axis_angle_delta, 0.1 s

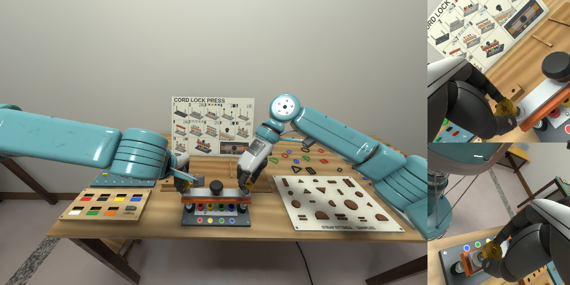R 467 -100 160, 0 0 -100, -58 81 0, 12, tips 15 28 124, 15 66 125, 6 45 63. L 467 87 159, 0 0 -100, -100 6 0, 13, tips 16 -27 124, 16 -64 125, 7 -45 63. Base. Head 0 35. Camera 198 0 497, 81 0 -58, 0 -100 0

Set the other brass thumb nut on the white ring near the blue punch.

right position: 0.0 0.1 0.0; rotation: 0.00 0.00 1.00 26.8; gripper: 0.0; thumb: 0.2 1.7 -0.5; index: 0.2 -1.5 -0.5; middle: 0.0 0.0 0.0
left position: 0.1 -0.1 0.0; rotation: 0.00 0.00 1.00 27.5; gripper: 0.0; thumb: 0.1 -1.9 -0.5; index: 0.2 1.8 -0.6; middle: 0.0 0.0 0.0
base: 0.0 0.0 0.0
head: 0.0 0.2
